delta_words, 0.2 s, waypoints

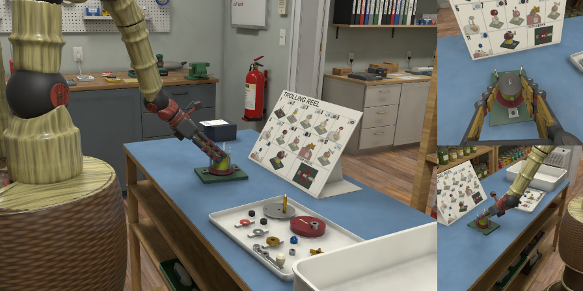R 1 467 1390, 71 69 16, 23 -1 -97, 53. Camera 553, 1 30 95, 100 -2 0

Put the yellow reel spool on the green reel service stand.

R right 1 down 1 tipaway 0 open 13
